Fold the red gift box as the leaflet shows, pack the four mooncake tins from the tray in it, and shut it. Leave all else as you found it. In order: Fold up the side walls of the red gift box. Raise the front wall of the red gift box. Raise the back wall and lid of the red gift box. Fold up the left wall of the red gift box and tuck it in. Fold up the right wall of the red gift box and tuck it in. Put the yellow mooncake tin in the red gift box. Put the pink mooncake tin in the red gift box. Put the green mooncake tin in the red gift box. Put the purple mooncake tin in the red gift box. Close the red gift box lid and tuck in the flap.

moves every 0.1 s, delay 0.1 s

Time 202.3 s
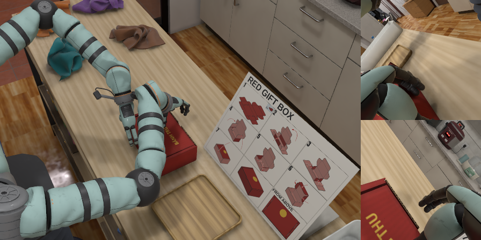C547 R496736473502600502574497567071t513496605i518581605m503581605e476699381 L459745461502600496462504592053t512494605i518428606m504428605e396664513

R501467490500489499500 L490475500499494499500
R501456480501483499500t500495499i500506499m500506500 L486466503498490499500t501506500i500494500m500494500
R503459466502482499500t501499500 L485464508497489499500t501507500i500494500m500494500
R506468455502484499500t501499500i500503499m500504500 L486466514497489499500i500495500m500495500
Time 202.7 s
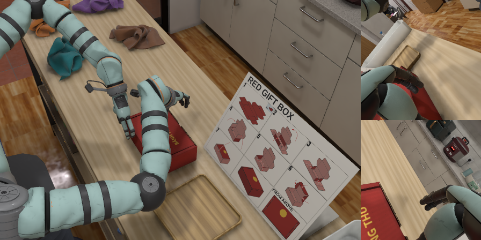C547 R496723467503600503561495579080t512491603i518586605m503586606e479694375 L455734462504600494452507587064t512499605i518422606m504422605e391656515

R508476450503487499500 L486469520497489500500t500507499i500493499m500493500
R509483447503491499500 L487473524496489501500
R509488445503493499500 L486476528495490502500t500506499i500495499m500494500
R509491444503495499500 L486480531495491502500i500496499
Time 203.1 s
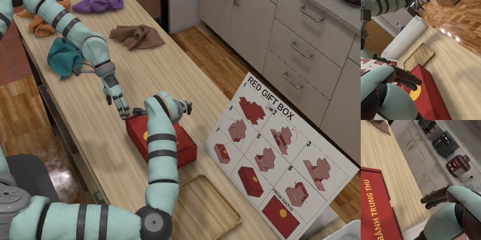C547 R500714445505599509546490588080t513490603i518589604m503589606e484692352 L450722472505599489438511577078t513506604i518415605m504415605e376649520

R510494444502497500500 L487483533495492502500t500504499m500496500
R507496456502498500500 L490488527497494502500
R503498479 L495494512i500499500
hold
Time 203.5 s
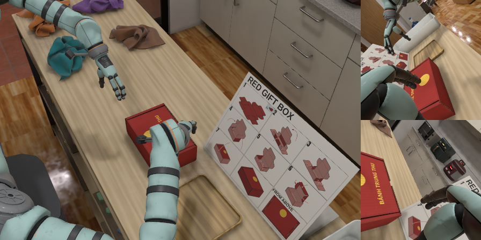C547 R503712425507599513542485590080t513490603i518589604m503589606e480691329 L445716484504599484430514570081t513510603i518411604m504411605e363649523

L500499500500500500500
hold
hold
hold
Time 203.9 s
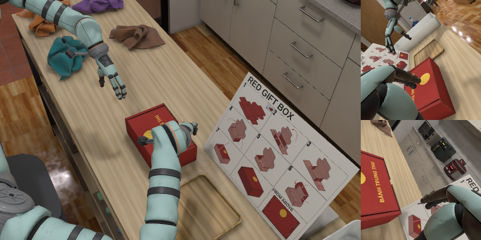C547 R503712425506599513542486590080t513490603i518589604m503589606e480691328 L445716484504599484430514570081t513511603i518411604m504410605e362649523

R498497498 L498498499
hold
L499499499
hold
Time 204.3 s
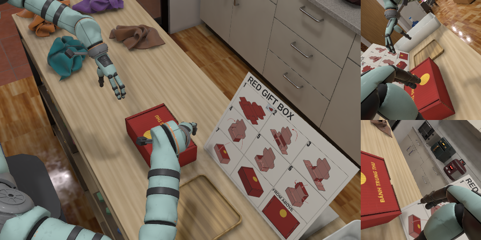C547 R503712425506599513542486590080t513490603i518589604m503589606e480691328 L445715484504599484430514570081t513511603i518411604m504410605e362649523

hold
hold
hold
hold
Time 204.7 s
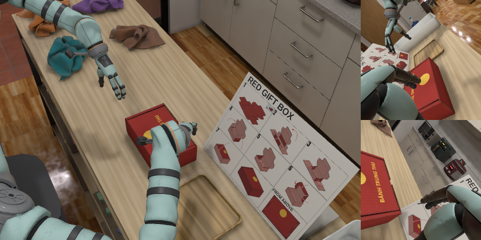C547 R503712425506599513542486590080t513490603i518589604m503589606e480691328 L445716484504599484430514570081t513511603i518411604m504410605e362649523

hold
hold
hold
hold
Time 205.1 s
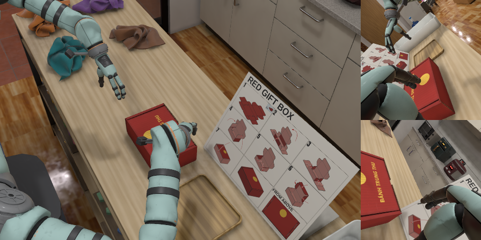C547 R503712425506599513542486590080t513490603i518589604m503589606e480691328 L445716484504599484430514570081t513511603i518411604m504410605e362649523

done
